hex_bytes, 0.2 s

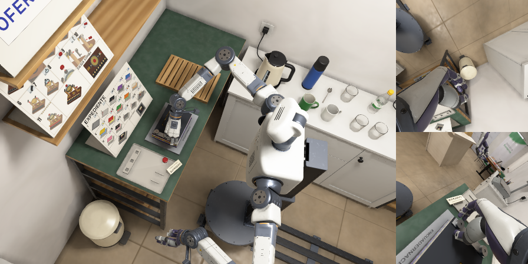R 32 1613 781, -3 100 -2, -13 -3 -99, 32, tips 15 23 125, 24 70 125, 6 70 125, -10 40 66, -22 40 59. L -22 1543 250, -93 31 19, -30 -95 4, 10, tips 15 -34 124, 24 -59 125, 7 -60 125, -10 -40 66, -21 -39 59. Camera 1703, 9 89 45, 100 -10 0

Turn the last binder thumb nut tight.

7FB7F0809800800800AA38008008008008008008008008008008008008008008007FF800801800800800E5E800800800800800800800800800800800800800800800
